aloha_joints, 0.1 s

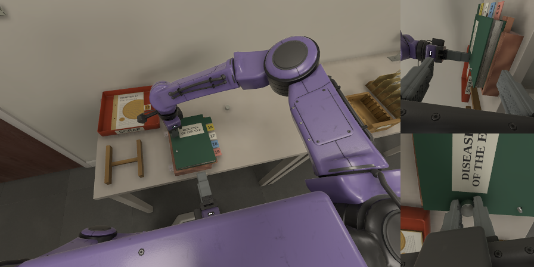R joints 102 6 57 84 -54 -72 163, 484 17 78, 0 0 -100, -96 -29 0, 20. L joints 17 10 74 107 -127 139 -56, 261 -51 97, 100 2 -6, -6 0 -100, 94. Torso joints 735. Base. Head -12 60. Camera 116 -14 684, 48 -10 -87, -21 -98 0
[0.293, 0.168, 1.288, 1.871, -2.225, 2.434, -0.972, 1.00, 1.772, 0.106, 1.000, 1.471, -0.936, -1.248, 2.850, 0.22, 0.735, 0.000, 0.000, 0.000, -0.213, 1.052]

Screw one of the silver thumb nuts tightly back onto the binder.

[0.293, 0.168, 1.287, 1.871, -2.226, 2.434, -0.972, 1.00, 1.774, 0.107, 1.000, 1.473, -0.935, -1.249, 2.851, 0.34, 0.735, 0.000, 0.000, 0.000, -0.213, 1.052]
